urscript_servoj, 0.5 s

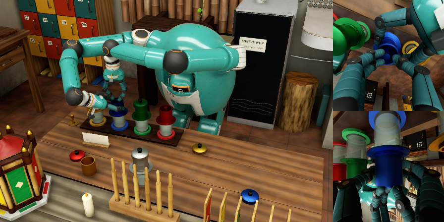R joints 104 70 -87 92 145 -101 152, 366 -201 887, -79 29 -54, -34 -94 0, 47, tips 0 -33 145, 12 33 146, -12 31 146. L joints 133 9 -77 78 -77 88 32, 365 -204 930, 1 -1 -100, 43 -90 1, 14, tips 0 16 145, 12 -16 146, -12 -16 146. Torso joints 385. Base. Camera 1443 648 1723, -74 -41 -54, -47 88 -2
servoj([1.8105, 1.2237, -1.5213, 1.6123, 2.5271, -1.7553, 2.6449]) # right
rq_move(159) # right
set_thumb([0.000, -0.033, 0.145]) # right
set_index([0.012, 0.033, 0.146]) # right
set_middle([-0.012, 0.031, 0.146]) # right
servoj([2.3286, 0.1613, -1.3368, 1.3553, -1.3381, 1.5353, 0.5655]) # left
rq_move(226) # left
set_thumb([0.000, 0.016, 0.145]) # left
set_index([0.012, -0.016, 0.146]) # left
set_middle([-0.012, -0.016, 0.146]) # left
set_torso([0.385])
set_base([0.000, 0.000, 0.0000])

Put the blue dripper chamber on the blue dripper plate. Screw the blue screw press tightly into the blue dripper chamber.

servoj([1.8083, 1.2242, -1.5216, 1.6128, 2.5262, -1.7537, 2.6421]) # right
rq_move(189) # right
set_thumb([0.000, -0.004, 0.135]) # right
set_index([0.012, 0.007, 0.139]) # right
set_middle([-0.012, 0.006, 0.138]) # right
servoj([2.3787, 0.1791, -1.4043, 1.3573, -1.2646, 1.4796, 1.6035]) # left
rq_move(219) # left
set_thumb([0.000, 0.018, 0.145]) # left
set_index([0.012, -0.017, 0.146]) # left
